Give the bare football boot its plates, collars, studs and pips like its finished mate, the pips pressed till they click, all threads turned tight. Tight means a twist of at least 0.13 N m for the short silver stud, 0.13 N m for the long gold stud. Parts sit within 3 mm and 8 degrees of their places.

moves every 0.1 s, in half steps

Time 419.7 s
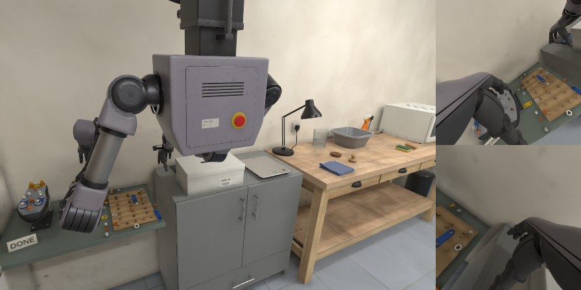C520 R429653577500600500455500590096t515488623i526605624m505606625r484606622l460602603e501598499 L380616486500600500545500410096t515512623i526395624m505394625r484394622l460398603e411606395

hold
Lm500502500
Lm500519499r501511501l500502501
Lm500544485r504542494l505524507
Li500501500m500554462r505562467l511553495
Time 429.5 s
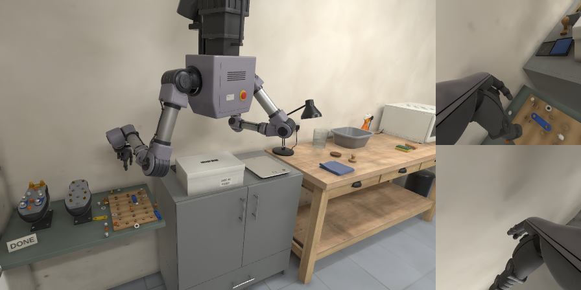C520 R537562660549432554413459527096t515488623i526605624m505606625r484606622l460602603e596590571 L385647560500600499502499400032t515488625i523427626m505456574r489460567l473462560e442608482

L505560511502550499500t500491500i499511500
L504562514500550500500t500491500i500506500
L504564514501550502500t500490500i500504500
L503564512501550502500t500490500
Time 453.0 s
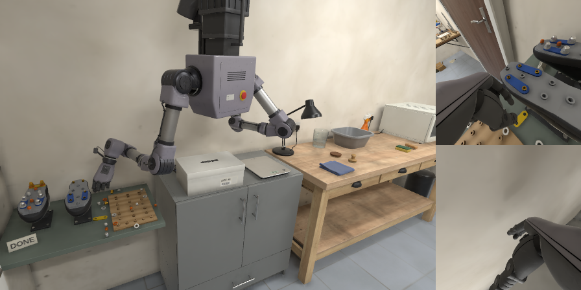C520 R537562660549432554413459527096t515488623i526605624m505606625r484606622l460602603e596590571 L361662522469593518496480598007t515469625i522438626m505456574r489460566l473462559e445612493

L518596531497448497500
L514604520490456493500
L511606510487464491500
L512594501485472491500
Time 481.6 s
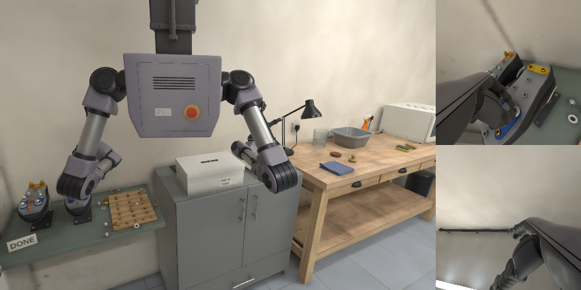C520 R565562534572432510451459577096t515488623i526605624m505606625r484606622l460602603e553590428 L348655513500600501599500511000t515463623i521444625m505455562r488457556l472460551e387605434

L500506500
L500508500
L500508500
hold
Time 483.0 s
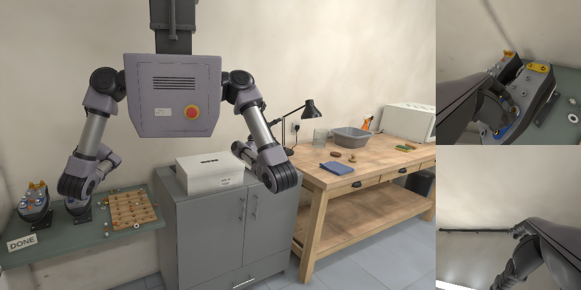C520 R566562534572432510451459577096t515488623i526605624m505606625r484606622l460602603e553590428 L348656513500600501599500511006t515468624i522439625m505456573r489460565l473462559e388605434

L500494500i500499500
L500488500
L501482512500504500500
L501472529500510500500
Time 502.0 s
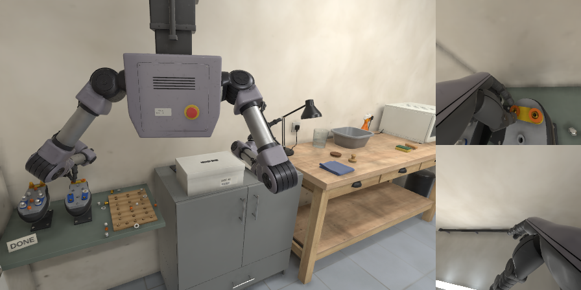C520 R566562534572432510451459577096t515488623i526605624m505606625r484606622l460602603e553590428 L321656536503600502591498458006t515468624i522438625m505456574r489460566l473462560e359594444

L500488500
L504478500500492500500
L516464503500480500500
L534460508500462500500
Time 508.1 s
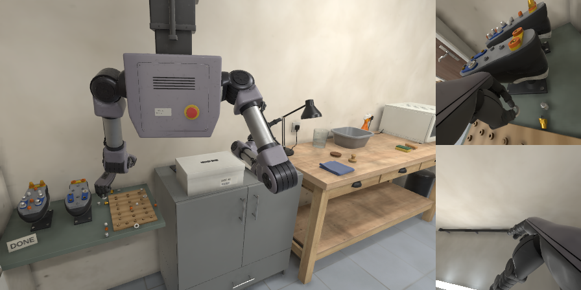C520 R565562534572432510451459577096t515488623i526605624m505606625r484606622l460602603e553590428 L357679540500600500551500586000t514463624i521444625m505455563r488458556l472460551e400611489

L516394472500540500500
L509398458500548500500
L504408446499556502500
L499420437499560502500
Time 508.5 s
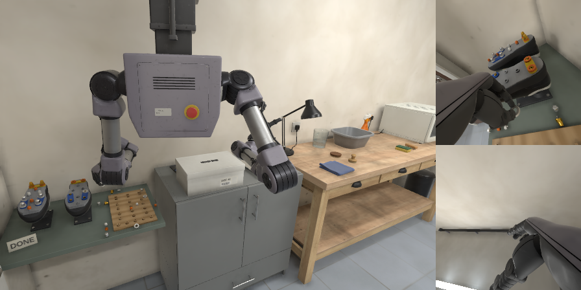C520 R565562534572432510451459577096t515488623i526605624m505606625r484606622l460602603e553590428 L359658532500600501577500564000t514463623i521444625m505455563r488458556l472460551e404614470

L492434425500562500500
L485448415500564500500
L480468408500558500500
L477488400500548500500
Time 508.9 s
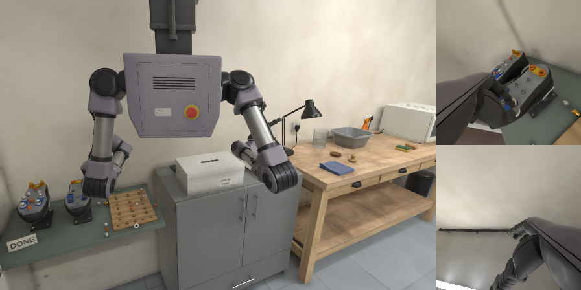C520 R566562534572432510451459577096t515488623i526605624m505606625r484606622l460602603e554590428 L357646515500600501597499525000t514463623i521444625m505455563r488458556l472460551e398610441

L480508408500534500500
L486524433500516500500
L492530465
L494528484
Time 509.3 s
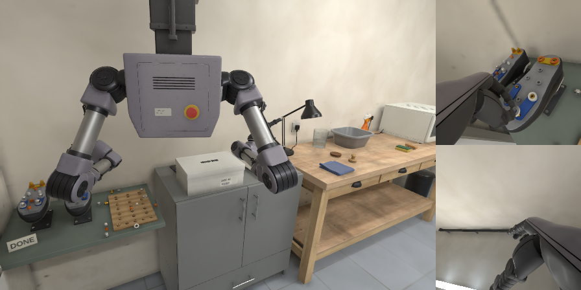C520 R566562534572432510451459577096t515488623i526605624m505606625r484606622l460602603e554590428 L353650500500600501600499509000t514463623i521444625m505455563r488458556l472460551e389598421

L496520494
hold
hold
hold
hold
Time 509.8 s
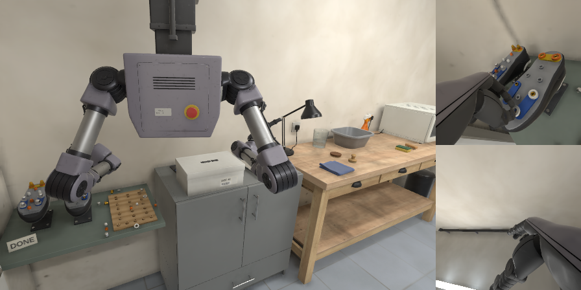C520 R566562534572432510451459577096t515488623i526605624m505606625r484606622l460602603e553590428 L353653500500600501600499510000t514463623i521444625m505455563r488458556l472460551e389598420

hold
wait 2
L500506500497500501500
L500512500
L499512502497500501500
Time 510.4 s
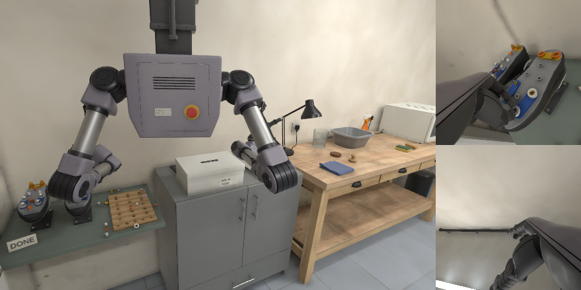C520 R566562534572432510451459577096t515488623i526605624m505606625r484606622l460602603e553590428 L353654499500600500600500510000t514463623i521444625m505455563r488458556l472460551e390599421

L498510499
L500506500
L500506500
L500508500
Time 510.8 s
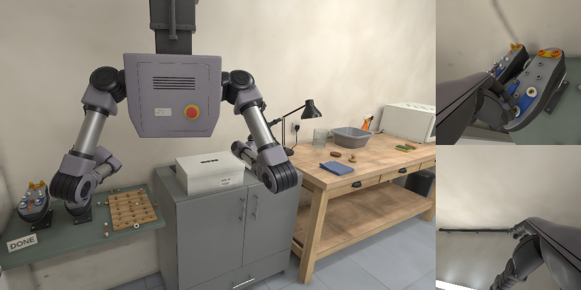C520 R566562534572432510451459577096t515488623i526605624m505606625r484606622l460602603e553590428 L353656500500600499600500509000t514463623i521444625m505455563r488458556l472460551e391599421

L500508500
hold
hold
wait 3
Lt502491497i499509496m500500501r500500501l500500501
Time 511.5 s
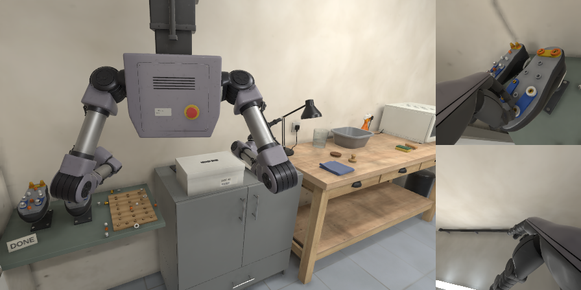C520 R565562534572432510451459577096t515488623i526605624m505606625r484606622l460602603e553590428 L353656499500600499600500510000t514463623i521444625m505455563r488458556l472460551e391599422

Lt501497499i500503499m500501505r500501504l500501504
Lt500503500i500497500m500502508r500502508l501503506
Lt500505501i500495501m500500506r500502508l501502506
Lt500506501i500494501m500500506l500501505
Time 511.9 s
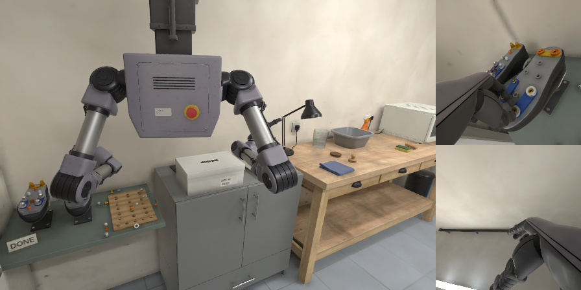C520 R565562534572432510451459577096t515488623i526605624m505606625r484606622l460602603e553590428 L353656499500600499600500510002t515466624i522441625m505456571r489460564l473463557e391599422

Lm500500504r500500503
Li500499500
L500500500
L500496500
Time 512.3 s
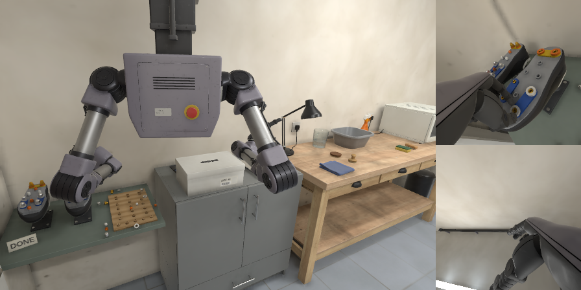C520 R566562534572432510451459577096t515488623i526605624m505606625r484606622l460602603e553590428 L353656500500600499600500510006t515469624i522439625m505457574r489460566l473463560e391599422

L500488500
L504484506500508500500
L510486516500522500500t500499500
L522492533500540500500
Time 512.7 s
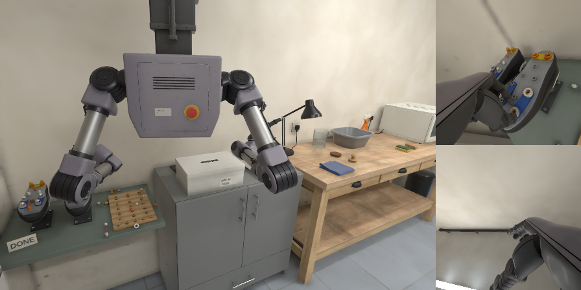C520 R565562534572432510451459577096t515488623i526605624m505606625r484606622l460602603e553590428 L354653502500600499600500498006t515469624i522439625m505457574r489460566l473463560e391599421

L535500552500556500500
L546508566501566498500
L549514573501570498500
L552520576502570501500
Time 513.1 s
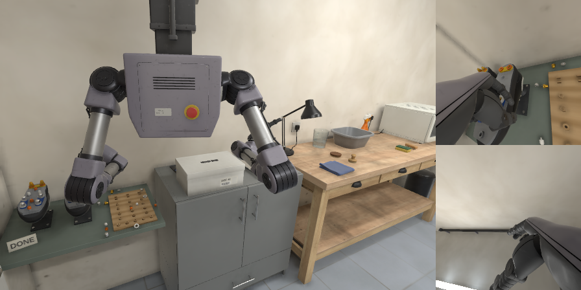C520 R566562534572432510451459577096t515488623i526605624m505606625r484606622l460602603e553590428 L363655514500600499590499457006t515468624i522439625m505457574r489460566l473463560e400602423

L551522578502568501500
L556526582501570498500
L554528581501570498500
L556532582503572499500
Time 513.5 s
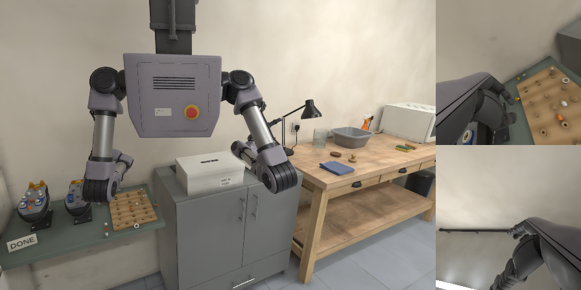C520 R565562534572432510451459577096t515488623i526605624m505606625r484606622l460602603e553590428 L375661533499600499553500415006t515468624i522439625m505457574r489460566l473463560e407608432

L556534582503572499500
L552536581501568498500
L552540581501568498500
L554544581501570498500
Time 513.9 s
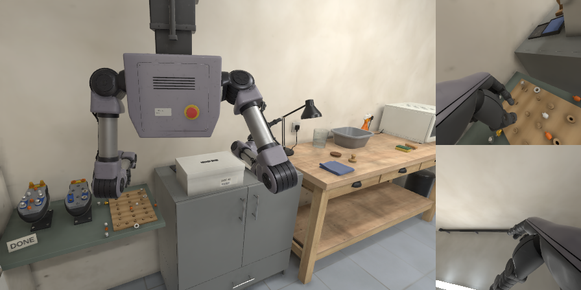C520 R565562534572432510451459577096t515488623i526605624m505606625r484606622l460602603e553590428 L387669550499600500505500400006t515468624i522439625m505457574r489460566l473463560e408612447

L553546579501570498500
L551552578499572497500
L548560572499570497500
L541560562501564498500
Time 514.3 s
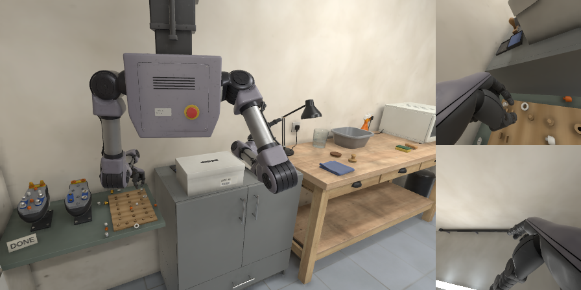C520 R565562534572432510451459577096t515488623i526605624m505606625r484606622l460602603e553590428 L396679564499600500461500408006t515468624i522439625m505457574r489460566l473463560e406615467

L528554543501548498500
L516544523499532497500
L506532510501518498500
L503518504
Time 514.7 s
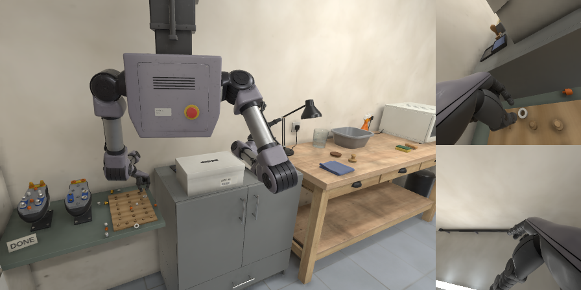C520 R565562534572432510451459577096t515488623i526605624m505606625r484606622l460602603e553590428 L400689571500600501438501422006t515468624i522439625m505457574r489460566l473463560e404613481

L503510499500502500500
hold
hold
L498500499
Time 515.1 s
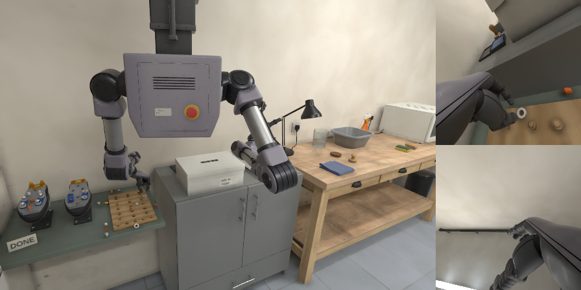C520 R565562534572432510451459577096t515488623i526605624m505606625r484606622l460602603e553590428 L401690571500600501437501422006t515468624i522439625m505457574r489460566l473463560e404613482

hold
hold
hold
L504510497
L504518495
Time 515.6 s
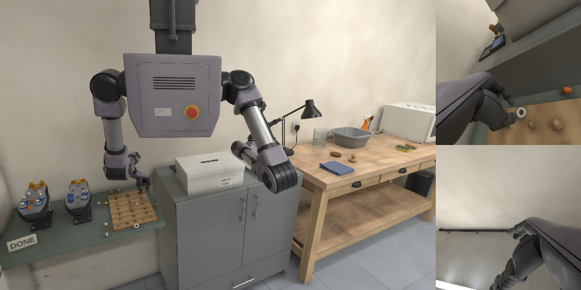C520 R565562534572432510451459577096t515488623i526605624m505606625r484606622l460602603e553590428 L401691571500600500437501422006t515468624i522439625m505457574r489460566l473463560e404613482

L505522494
L502520496
L501518498
L500516500
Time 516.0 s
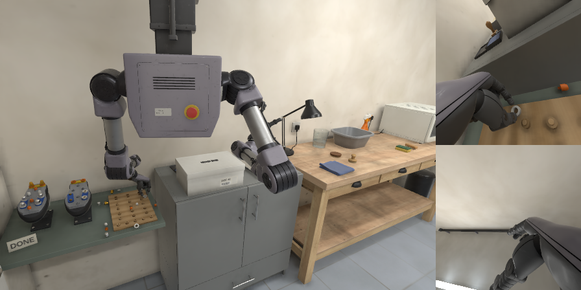C520 R566562534572432510451459577096t515488623i526605624m505606625r484606622l460602603e553590428 L401695570500600500437501422006t515468624i522439625m505457574r489460566l473463560e404613483

L500512500
L501508498
hold
L500502500
hold
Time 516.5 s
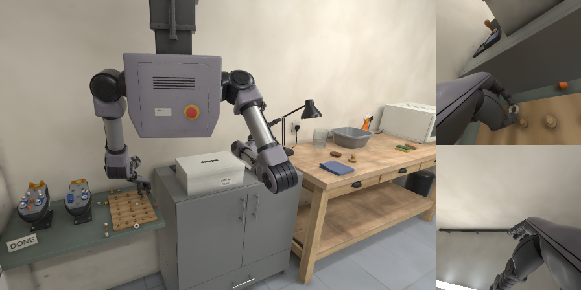C520 R565562534572432510451459577096t515488623i526605624m505606625r484606622l460602603e553590428 L401697570500600500437501422006t515468624i522439625m505457574r489460566l473463560e404613483

hold
Lt501495499i500504499r500500499
Lt501492498i500506498m500500498r500500497l500499498
Lm500500497l500500497
Li500505498m500500497r500500497
Lt501494499i500505499m500500497r500500497l500500498
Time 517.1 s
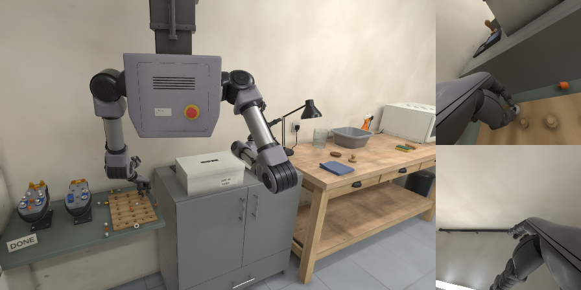C520 R565562534572432510451459577096t515488623i526605624m505606625r484606622l460602603e553590428 L401697570500600501437501422000t515463623i521443624m505457571r489460563l473463557e404613484

Lt501495499i500505499m500500497r500500497l500500498
Lt501494498i500506498m500500497r500500497l500500498
L501502498t501493497i500507497m500500497r500499498l500499498
L501500498t501492497i499508497m500500497r500499498l500499498
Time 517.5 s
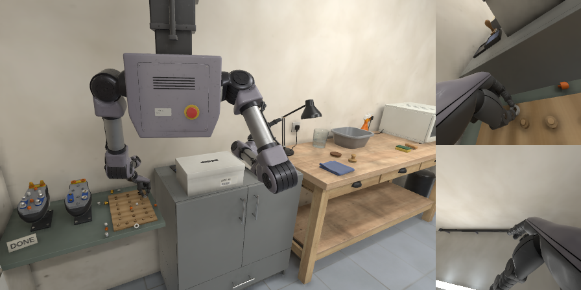C520 R565562534572432510451459577096t515488623i526605624m505606625r484606622l460602603e553590428 L401697570500600501437501422000t515463623i521443624m505457567r489459559l473462554e404613484

L501494498t501491497i499509497m500500497r500499498l500499498
L501486498
L498472499500496500500i499509496m500499498r500499498l500499498
L495454496500490500500
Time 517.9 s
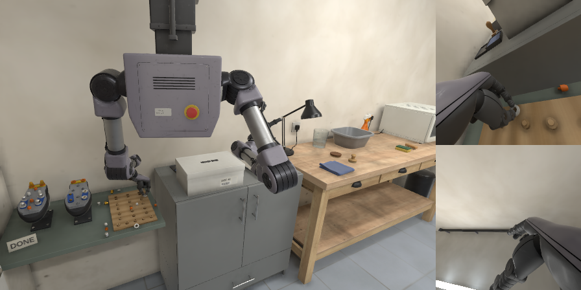C520 R566562534572432510451459577096t515488623i526605624m505606625r484606622l460602603e553590428 L401693570500600501438501421000t515463623i521444624m505456564r488458557l473461552e405613481

L485434486500476500500
L470418470500458500500
L455412456500444500500
L447422448498438499500
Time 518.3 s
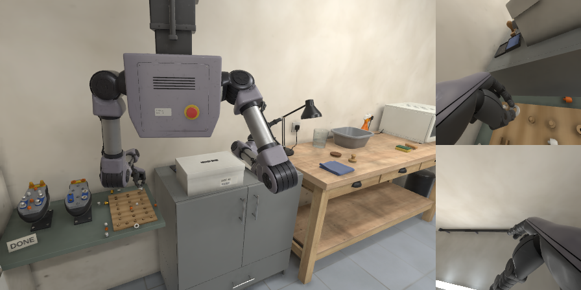C520 R566562534572432510451459577096t515488623i526605624m505606625r484606622l460602603e554590428 L396677564500600501462501408000t515463623i521444624m505456564r488458556l472461551e405615466

L442434445500434500500
L440446445500434500500
L439454442500436500500
L436458440500434500500
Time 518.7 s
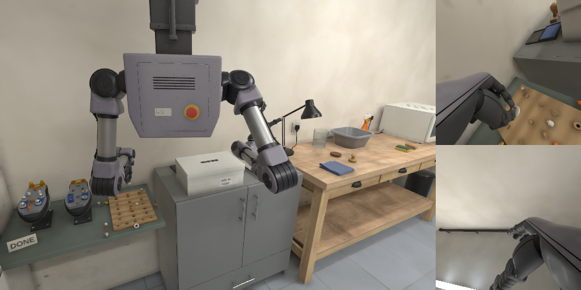C520 R566562534572432510451459577096t515488623i526605624m505606625r484606622l460602603e554590428 L383665552501600501508500400000t515463623i521444624m505456564r488458556l472461551e404613450

L435464437500434500500
L436468438500436500500
L434472439499434502500
L434476439499434502500
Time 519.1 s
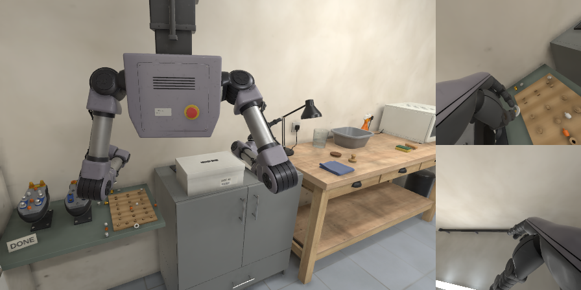C520 R565562534572432510451459577096t515488623i526605624m505606625r484606622l460602603e554590428 L370657539501600501553500415000t515463623i521444624m505456564r488458556l472461551e399609438

L434478439499434502500
L435480437497434501500
L436482440498436499500
L436486440500436500500
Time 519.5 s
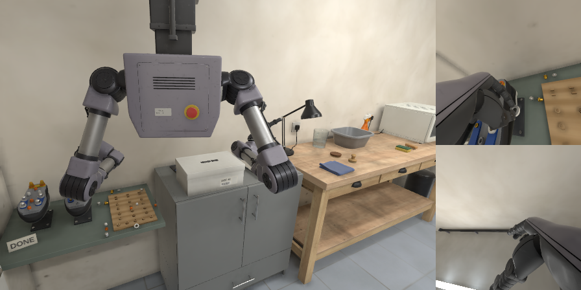C520 R566562534572432510451459577096t515488623i526605624m505606625r484606622l460602603e554590428 L356653526501600501586500449000t515463623i521444624m505456564r488458556l472461551e389604432

L436488440499434502500
L439492442497434501500
L438494444497434501500
L440498445497436501500
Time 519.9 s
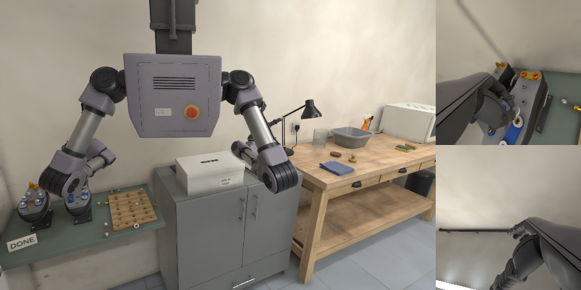C520 R566562534572432510451459577096t515488623i526605624m505606625r484606622l460602603e554590428 L343651514500600502600500495000t515463623i521444624m505456564r488458556l472461551e376598430

L451504454498442499500
L465506467498454499500
L478508481497468501500
L487510489497480501500
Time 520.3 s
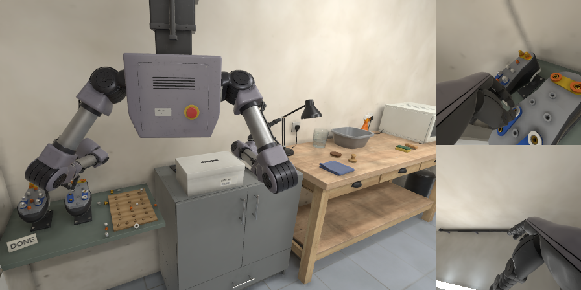C520 R565562534572432510451459577096t515488623i526605624m505606625r484606622l460602603e554590428 L335651507500600501596500529000t515463623i521444624m505456564r488458556l472461551e368595432

L494508495500490500500
L497504496500496500500
hold
hold
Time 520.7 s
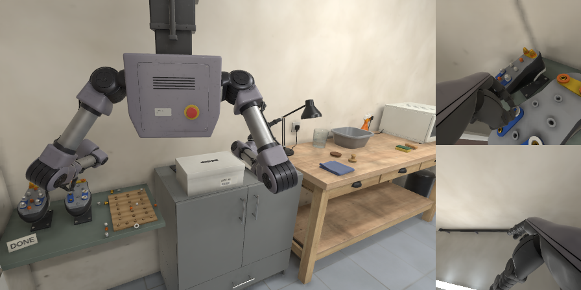C520 R566562534572432510451459577096t515488623i526605624m505606625r484606622l460602603e553590428 L334653506500600501594500534000t515463623i521444624m505456564r488458556l472461551e367595433

hold
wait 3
L498506499
L497512496
L499512497
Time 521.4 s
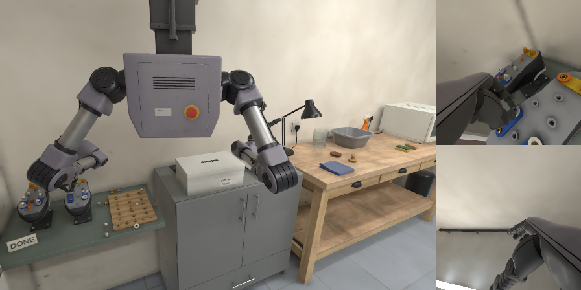C520 R565562534572432510451459577096t515488623i526605624m505606625r484606622l460602603e553590428 L334654505500600501594500534000t515463623i521444624m505456564r488458556l472461551e368595432

L500508500
L499508502
L500508500
L500506500
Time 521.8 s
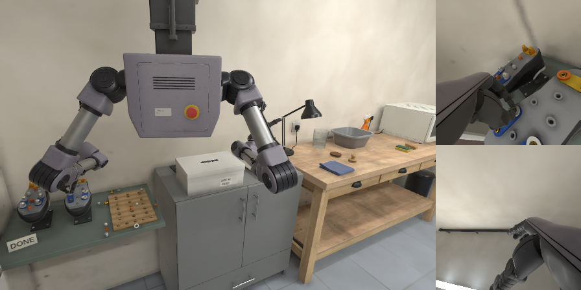C520 R565562534572432510451459577096t515488623i526605624m505606625r484606622l460602603e553590428 L334656505500600501594500534000t515463623i521444624m505456564r488458556l472461551e369596433

L500506500
hold
hold
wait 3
Lt502492497i500507497l500499500
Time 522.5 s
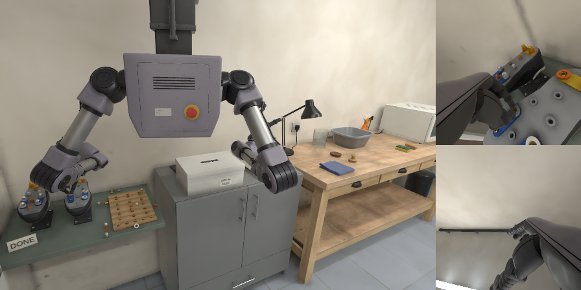C520 R565562534572432510451459577096t515488623i526605624m505606625r484606622l460602603e553590428 L334656505500600501594500534000t515463623i521444624m505456564r488458556l472461551e370597433

Lt501497499i500503499m500501504r500501504l500501503
Lt500503501i500497501m500501509r500503507l500500506
L500498500t500505501i500495501m500501509r500502507l500500506
L500494500t500506501m500500506r500501506l500501505
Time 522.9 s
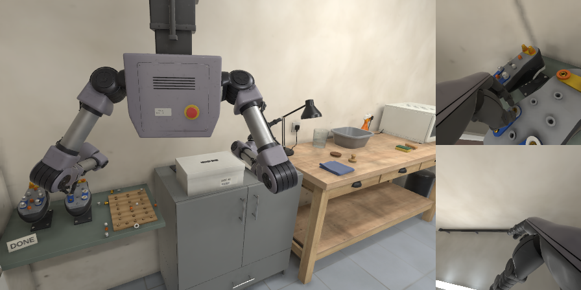C520 R566562534572432510451459577096t515488623i526605624m505606625r484606622l460602603e553590428 L334656505500600501594500534003t515466624i522440625m505457572r489460563l473461557e370597433

L500490500i500497501
L507482499498506495500
L517476497494518488500
L532476493487534481500t500499500
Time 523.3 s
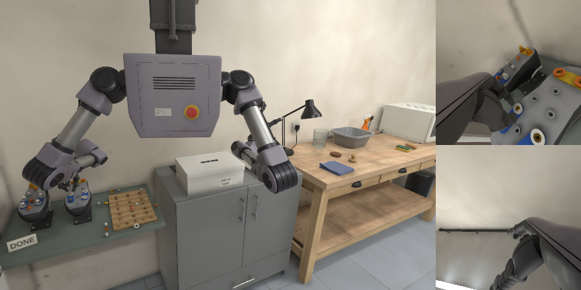C520 R565562534572432510451459577096t515488623i526605624m505606625r484606622l460602603e554590428 L337652505505600498597496525006t515469624i522438626m505457574r489460566l473462559e366593431

L550482489482548473500
L563488484481556471500
L569496480482558469500
L573502477483562467500
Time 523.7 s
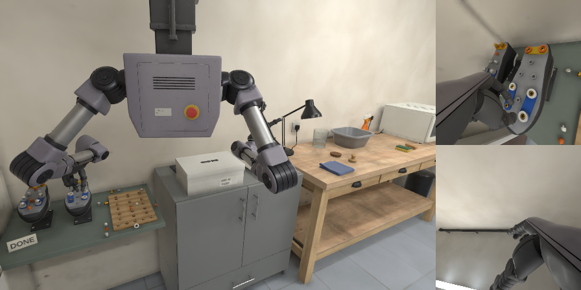C520 R566562534572432510451459577096t515488623i526605624m505606625r484606622l460602603e553590428 L351650500521595478596475486005t515468624i522438626m505457574r489460566l473462559e362587426

L571506477486562469500
L569508476490560471500
L569510476492560472500
L568512475496562471500
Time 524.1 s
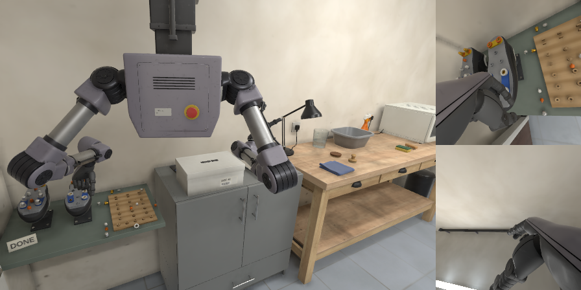C520 R565562534572432510451459577096t515488623i526605624m505606625r484606622l460602603e553590428 L364651495526588461577457453005t515468624i522438626m505457574r489460566l473462559e365585420

L565514476500564471500
L562514477504564473500
L561516480507564477500
L559518484510564478500
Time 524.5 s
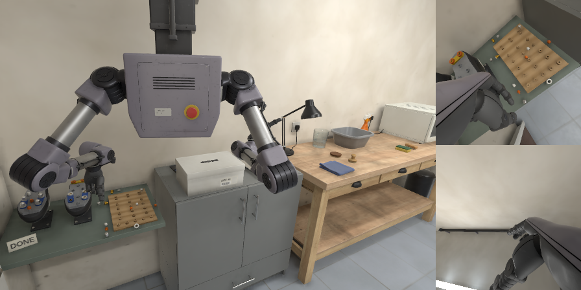C520 R565562534572432510451459577096t515488623i526605624m505606625r484606622l460602603e553590428 L379655489520585451532447421005t515468624i522438626m505457574r489460566l473462559e372585414

L558520486515564478500
L553520488520562481500
L549524490525562485500
L549528495528560487500
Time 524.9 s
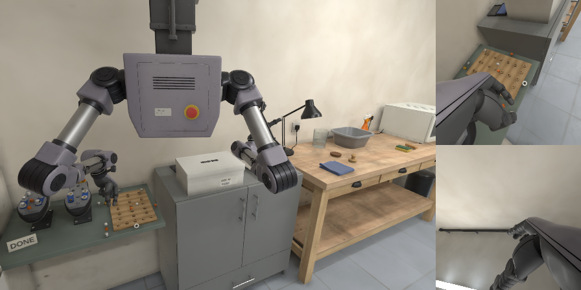C520 R565562534572432510451459577096t515488623i526605624m505606625r484606622l460602603e553590428 L390660487509590458485459410005t515468624i522438626m505457574r489460566l473462559e382585408

L548530501531560491500
L544534506538558494500
L543538507541556498500
L539540512543552503500t500501500
